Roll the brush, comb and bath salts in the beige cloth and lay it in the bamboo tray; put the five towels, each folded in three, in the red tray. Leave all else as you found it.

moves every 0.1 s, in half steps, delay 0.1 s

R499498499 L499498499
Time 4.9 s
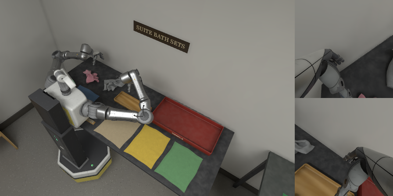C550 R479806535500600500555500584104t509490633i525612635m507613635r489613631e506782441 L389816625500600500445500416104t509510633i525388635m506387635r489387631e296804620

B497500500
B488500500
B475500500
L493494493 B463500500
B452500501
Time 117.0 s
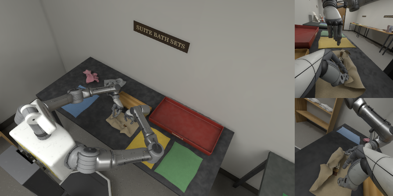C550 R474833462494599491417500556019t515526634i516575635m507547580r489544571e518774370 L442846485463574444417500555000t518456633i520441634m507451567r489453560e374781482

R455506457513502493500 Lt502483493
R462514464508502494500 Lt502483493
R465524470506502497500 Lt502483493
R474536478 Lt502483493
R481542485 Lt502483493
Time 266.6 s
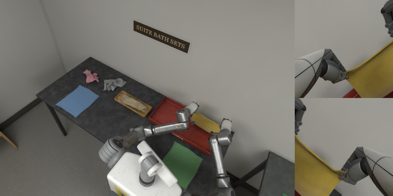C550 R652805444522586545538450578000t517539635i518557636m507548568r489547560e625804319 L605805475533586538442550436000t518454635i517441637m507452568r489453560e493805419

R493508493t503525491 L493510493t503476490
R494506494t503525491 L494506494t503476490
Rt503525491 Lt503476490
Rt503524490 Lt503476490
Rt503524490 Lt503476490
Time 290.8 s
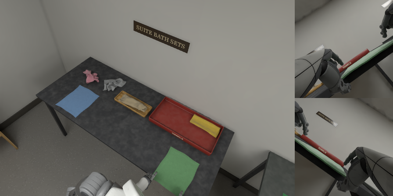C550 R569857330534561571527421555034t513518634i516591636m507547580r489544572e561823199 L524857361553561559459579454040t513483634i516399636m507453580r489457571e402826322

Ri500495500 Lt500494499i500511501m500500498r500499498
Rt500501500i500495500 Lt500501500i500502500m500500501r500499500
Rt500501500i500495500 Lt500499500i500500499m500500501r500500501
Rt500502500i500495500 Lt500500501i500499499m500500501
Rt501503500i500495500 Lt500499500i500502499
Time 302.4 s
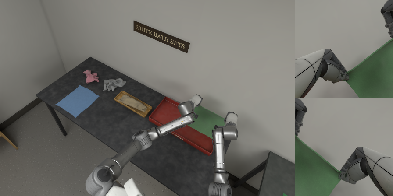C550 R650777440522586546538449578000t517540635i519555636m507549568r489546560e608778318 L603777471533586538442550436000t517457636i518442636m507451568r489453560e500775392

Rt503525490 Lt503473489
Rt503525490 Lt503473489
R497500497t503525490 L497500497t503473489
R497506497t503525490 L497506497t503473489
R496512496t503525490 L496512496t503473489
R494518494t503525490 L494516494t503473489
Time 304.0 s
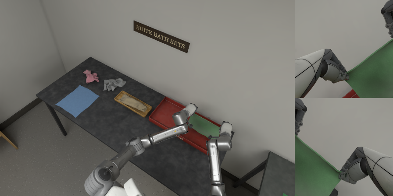C550 R641790427522586546538449577000t517540635i519555636m507549568r489546560e607795304 L594790458533586538442551436000t517457636i518442636m507451568r489453560e489793388

R481532474t503525490 L481532474t503473489
R481532474t503525490 L481532474t503473489
R482532475t503525490 L481532474t503473489
R482532475t503525490 L482532475t503473489
R484530476t503525490 L485530478t503473489
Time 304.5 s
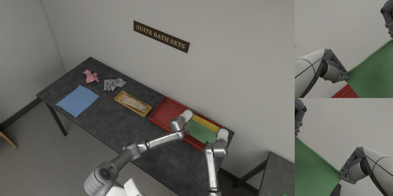C550 R637798421522586546538449577000t517540635i519555636m507549568r489546560e605802299 L590798452533586538442551436000t517457636i518442636m507451568r489453560e484800384

R485526481t503525490 L485526481t503473489e486516492
R488522486t503525490 L487524485t503473489e486512495
R490518488t503525490 L490518488t503473489
R493512490t503525490 L493512490t503473489
R494508492t503525490 L494508492t503473489
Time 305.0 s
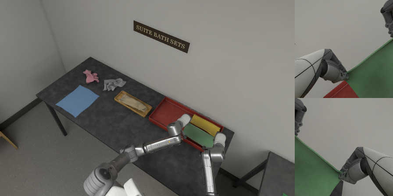C550 R634805416522586546538449578000t517540635i519555636m507549568r489546560e602808293 L587805447533586538442550436000t517457636i518442636m507451568r489453560e480806381

R497506494t503525490 L496504496t503473489
R497502497t503525490 Lt503473489
Rt503525490 Lt503473489
Rt503525490 Lt503473489
Rt503525490 Lt503473489
Rt503525490 Lt503473489
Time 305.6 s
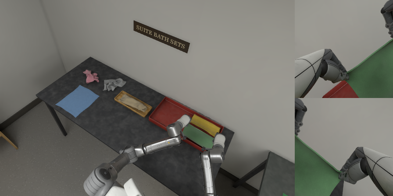C550 R634806416522586546538449578000t517540635i519555636m507549568r489546560e602808293 L587805447533586538442550436000t517457636i518442636m507451568r489453560e480806380

Rt503525490 Lt503473489
Rt503525490 Lt503473489
Rt503525490 Lt503473489
Rt503525490 Lt503473489
R499498499t503525490 L499498499t503473489
R500500503t503525490 L500500503t503473489
R503502508t503525490 L503504508t503473489
R507504513497500500500t503525490 L507506513499500499500t503473489
R510508518t503525490 L510508518t503473489
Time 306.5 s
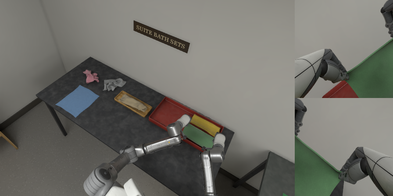C550 R634806417522586545538450578000t517540635i519555636m507549568r489546560e602808293 L588806448533586538442550436000t517457636i518442636m507451568r489453560e480806380

R515510522t503525490 L515510522t503473489
R518512528t503525490 L518514528500500500500t503473489
R521514531t503525490 L519514529t503473489
R521514531t503525490 L519514529500500500500t503473489e526474514
R518514528500500500500t503525490 L519516529t503473489e519468521
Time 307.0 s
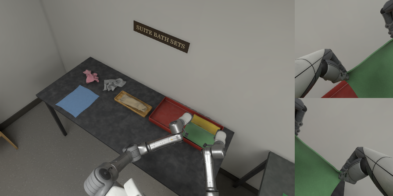C550 R639810425522587544538451578000t517540635i519555636m507549568r489546560e602804299 L593810455533587537442550435000t517457636i518442636m507451568r489453560e485802382

R516516527t503525490 L516516529500500500500t503473489e519466521
R518520525t503525490 L516518527t503473489
R516522524500500500500t503525490 L515520522500500500500t503473489
R516524521t503525490 L516522521t503473489
R513526521t503525490 L513526521500500500500t503473489
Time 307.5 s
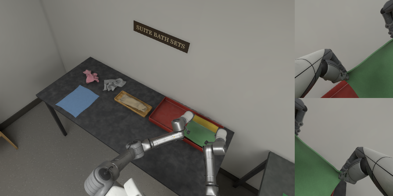C550 R644816432521587544538451579000t517540635i519555636m507549568r489546560e601800306 L598816463533587537442549435000t517457636i518442636m507451568r489453560e490796385

R512528520t503525490 L512528520t503473489
R510528518t503525490 L510530518500500500500t503473489
R510526515500500500500t503525490 L507528515t503473489
R507524510t503525490 L507522510500500500500t503473489
R504518507t503525490 L504518507t503473489
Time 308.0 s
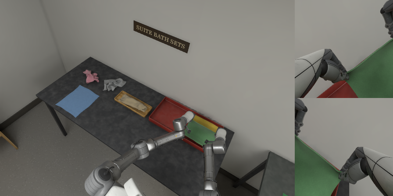C550 R648824438521588544538452579000t517540635i519555636m507549568r489546560e598796312 L601824469532587536442549435000t517456636i518442636m507451568r489453560e498792383

R502512504t503525490 L502512504t503473489
R501508501t503525490 L499508501t503473489
R499506499t503525490 L496504499t503473489
R494504494t503525490 L494502494t503473489
R491506489t503525490 L491506489t503473489
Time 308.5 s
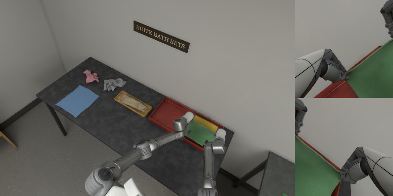C550 R649828439521587544538452579000t517540635i519555636m507549568r489546560e596795315 L602828470532587536442548435000t517456636i518442636m507451568r489453560e502789382

R488510483t503525490 L488510483t503473489
R485516478t503525490 L483516478t503473489
R482520475501500499500t503525490 L480520475501500499500t503473489
R481524474t503525490 L478524474t503473489
R481524474t503525490 L480524472t503473489
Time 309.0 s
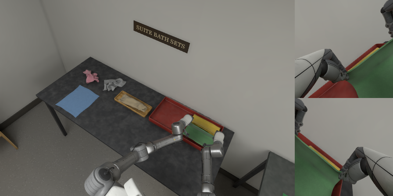C550 R645832434521587544538451579000t517540635i519555636m507549568r489546560e595800310 L599832465533587537442549435000t517456636i518442636m507451568r489453560e497796380

R482526472501500499500t503525490 L482526472501500499500t503473489
R482528472t503525490 L481526474t503473489
R482528472t503525490 L481526474t503473489
R482526475503500500500t503525490 L481526474501500499500t503473489
R482526475t503525490 L482528475t503473489e486522486
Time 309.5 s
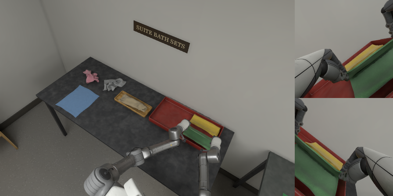C550 R641840427522586545538450578000t517540635i519555636m507549568r489546560e591810302 L594840458533586538443550435000t517456636i518442636m507451568r489453560e490806374

R482528475t503525490 L483528478t503473489e487518488
R484526479t503525490 L484524479501500499500t503473489e490516488
R488520483501500499500t503525490 L487520482t503473489e494512486
R491514486t503525490 L490514488t503473489e498508490
R494506492t503525490 L493508490t503473489
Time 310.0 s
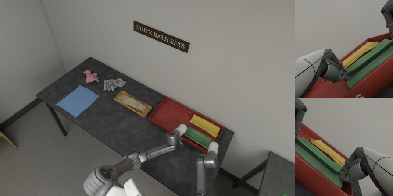C550 R638847422522586546537449577000t517540635i519555636m507549568r489546560e587815297 L591847453534586538443551436000t517456636i518442636m507451568r489453560e486811371

R497504494t503525490 Lt503473489
Rt503525490 L497500497t503473489
Rt503525490 Lt503473489
Rt503525490 Lt503473489
Rt503525490 Lt503473489
R497496497t502522492i503479491m500500501r500500501 Lt502477491i503522491m500500501r500501501
Rt501509496i501494497m500499505r500499505 L499494499t501492495i501508496m500501505r500502504
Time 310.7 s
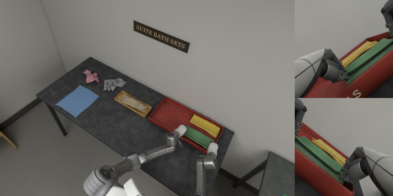C550 R637847422522586546537449577000t517540635i519555636m507549568r489546560e587816297 L591848453534586538443551436000t517456636i518442636m507451568r489453560e486812370

R499494499t499494499i498514501m500501508r500497507 L497494497t498509498i498491499m500499508r500501506
R499492499t498488499i497518500m500499510r500499506 L497492497t498514499i498483500m500501510r500503508
R497492497t498487500i497518499m500499508r500499506 L496492496t498515499i498484499m500501508r500502507
R497492494t499492500i499509499r500499505 L496490496t499510500i499491500
R496492493i500502500 L496492496t500503500i500499500
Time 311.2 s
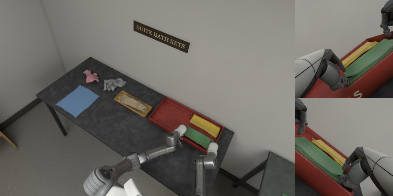C550 R637847422522586546537449577015t515529634i516573635m507547579r489544569e587816296 L591847452534586538443551436015t515471634i517427635m507453579r489457570e485812371

R494490494 L497492494i500501500
R494492494e511496497 L494490492
R494490492i500499500e511496494 L493490490
R493488490e506500494 L493488490
R491484489e503502494 L493486490
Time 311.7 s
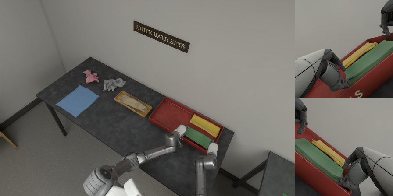C550 R636845420522586546537449577015t515529634i516573636m507547580r489543571e589816294 L590845451534586538443551436016t515472634i517427635m507453580r489457571e483813371

R491480489t500500501 L490480490
R493476487 L491474489
R493472490 L491470489
R493468490 L494468489
R494464492 L494466492
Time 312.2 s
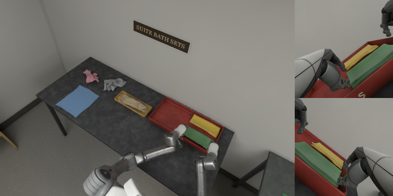C550 R634839418522586546537449577015t515529635i516573636m507547580r489543571e590817291 L588839449534586538443551436016t515472634i517427635m507453580r489457571e479814371

R494464492 L494466492e491490519
R494464494 L494466494e489486523
R494468494 L494468494e493488519
R496476496 L496476496
L498488496
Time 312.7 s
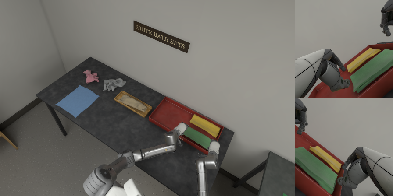C550 R633831416522586546537449577015t515529635i516573636m507547580r489543571e593817289 L587831447534586538443551436016t515472634i517427635m507453580r489457571e476812375

hold
hold
hold
R493492490t500497500i500502500 L491492492t499504500i499496500
R484484482t499494500i500506500 L481484482t499507500i500492500
R471474470t499491499i500509500 L470474471t499510500i500489500
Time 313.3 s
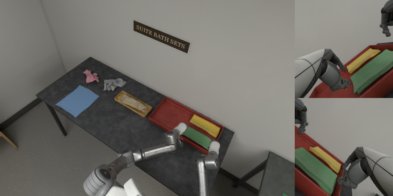C550 R633830415522586546537449577017t515527635i517574636m507547580r489543571e593817288 L586830446534586538443551436018t515474634i516425635m507453580r489457571e474813375

R461468457499500501500t498490499i499510500 L458468460499500501500t498511500i500489500
R448466442t498489500i499511500 L445466445t498511500i500489500
R436468431497500500500t498489500i500511500 L433470431t498511500i500489500e438522490
R430480422t498489500i500511500 L426482424499500501500t498511500i500489500e433526480
R427492420t498489500i500511500 L425492423t499510500i500491500e434530470
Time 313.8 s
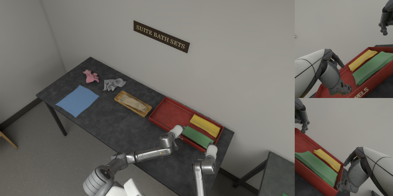C550 R622823403522586546538449578039t512513634i516589636m507547580r489543571e591822279 L575823434534586538443551436041t512488634i516409635m507453580r489457571e463817373

R429500418 L429500421e437530462
R429502418e467526436 L427502420
R429502418 L429502418i500499500
R427504417 L427504417
R426506415 L426506415
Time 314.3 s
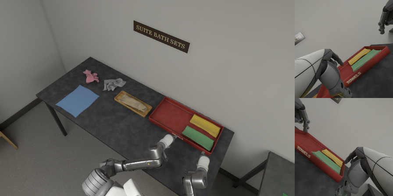C550 R604822382522586545538449578055t511502634i516600636m507547580r489543571e582830261 L556822414534586538443550435055t511498634i516400635m507453580r489457571e445825362

R426508415 L427508414e432518444
R429508421 L432508418
R437510426e455508432 L439510425
R448510439 L449510438
R459510450 L461510449
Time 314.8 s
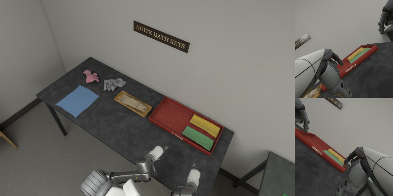C550 R586824361522586545538449578055t511502634i516600636m507547580r489543571e567835242 L538824392533586538443550435055t511498634i516400635m507453580r489457571e428830346

R470506465 L472508465
R481504476 L481506476
R490502488 L490502488
hold
R499500499
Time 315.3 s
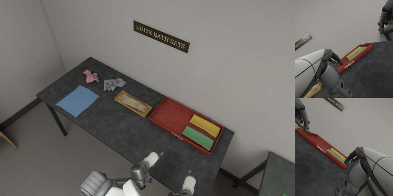C550 R579825352522586545538450578055t511502634i516600636m507547580r489543571e561835233 L531826384533587537443550435055t511498634i516400635m507453580r489457571e421831338

hold
hold
hold
L500498497
hold
L501500499
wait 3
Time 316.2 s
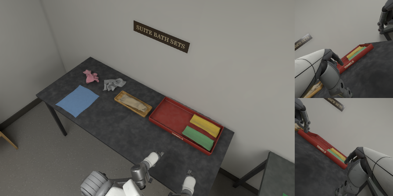C550 R579826352522587545538450578055t511502634i516600636m507547580r489543571e561835233 L532826384533587537443550435055t511498634i516400635m507453580r489457571e421831338

B500501500
B500504500
L499498499 B500509500
B500514500
B500519500
B500523500
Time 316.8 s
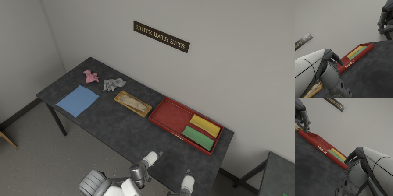C550 R576826354522587545538450578055t511502634i516600636m507547580r489543571e558835235 L529826385533587537442550435055t511498634i516400635m507453580r489457571e419831339

B499528500
B499533500
B499537500
B500541500
B500545500
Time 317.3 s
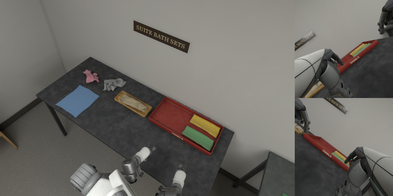C550 R563826362522587545538450578055t511502634i516600636m507547580r489543571e545835243 L516826394533587537442550435055t511498634i516400635m507453580r489457571e406831348

B499549500
B499553500
B499557500
B499560500
B499563500
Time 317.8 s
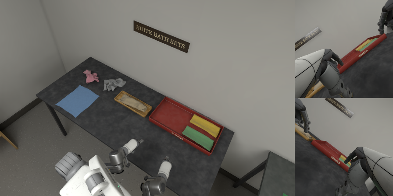C550 R538826378522587545538450578055t511502634i516600636m507547580r489543571e517835261 L491826410533587537442550435055t511498634i516400635m507453580r489457571e378831365

B499566500
B499568500
B499570500
B499573500
B499574500
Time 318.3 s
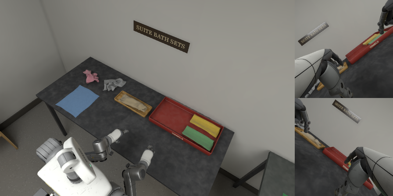C550 R511826395522587545538450578055t511502634i516600636m507547580r489543571e493835276 L464826427533587537443550435055t511498634i516400635m507453580r489457571e354831381

B499575500
B499577500
B499578499
B499578499
B499578500
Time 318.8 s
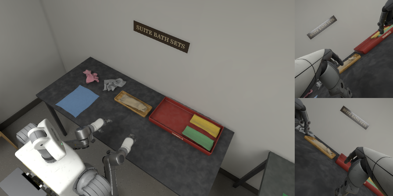C550 R475826419522587545538450578055t511502634i516600636m507547580r489543571e453835302 L427826451533587537442550435055t511498634i516400635m507453580r489457571e314831407

B499578500
B499577500
B499576500
B498576500
B498575500
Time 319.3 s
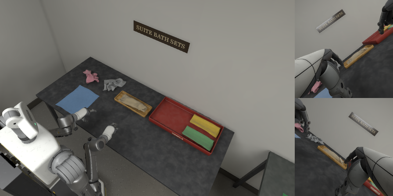C550 R444826439522587545538450578055t511502634i516600636m507547580r489543571e426835320 L397826471533587537442550435055t511498634i516400635m507453580r489457571e286831425

B499573500
B500571500
B499568500
B499566500
B499563500
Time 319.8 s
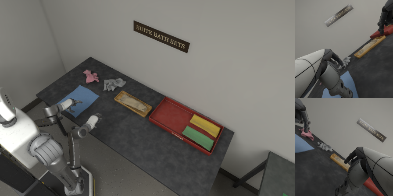C550 R412826460522587545538450578055t511502634i516600636m507547580r489543571e394835340 L365826491533587537442550435055t511498634i516400635m507453580r489457571e254831445

B499561500
B499557500
B499554500
B499550500
B499546500
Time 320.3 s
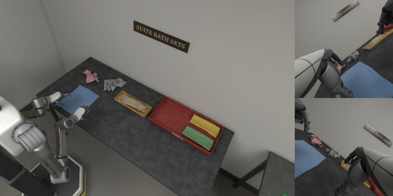C550 R385826477522587545538450578055t511502634i516600636m507547580r489543571e367835357 L338826508533587537442550435055t511498634i516400635m507453580r489457571e228831462

B500542500
B500538500
B499534500
B499529500
B500524500
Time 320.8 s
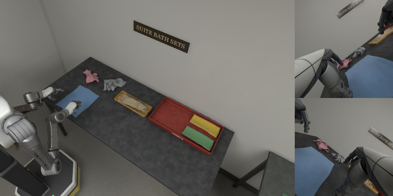C550 R367826488522587545538450578055t511502634i516600636m507547580r489543571e349835369 L320826520533587537442550435055t511498634i516400635m507453580r489457571e210831474

B500519500
B500515500
B500510500
B500505500
hold
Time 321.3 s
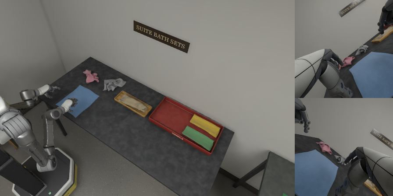C550 R359826494522587545538450578055t511502634i516600636m507547580r489543571e341835374 L312826525533587537442550435055t511498634i516400635m507453580r489457571e202831479

hold
hold
hold
hold
R497508494 L497508494
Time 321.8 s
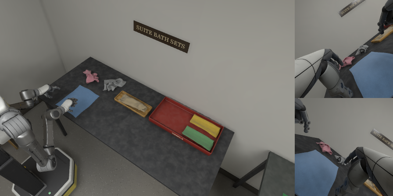C550 R359826493522587545538450578055t511502634i516600636m507547580r489543571e341835374 L312826525533587537442550435055t511498634i516400635m507453580r489457571e202831479

R496518490 L494518489
R491534483 L490532482501500499500
R488546478503500500500 L487546476
R487560473504500498500 L484560471503500497500
R487568471 L484568468e463496446
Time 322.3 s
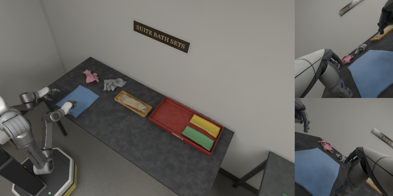C550 R357832491522586545538450578055t511502634i516600636m507547580r489543571e337834368 L310833522533586538443550435055t511498634i516400635m507453580r489457571e198831473

R488568472504498498500 L485568469503500497500e469494451
R490564476 L488564475
R491558480503500500500e461490471 L490558479503500497500
R493552485503500500500 L491552483
R493546490504500498500 L494546489
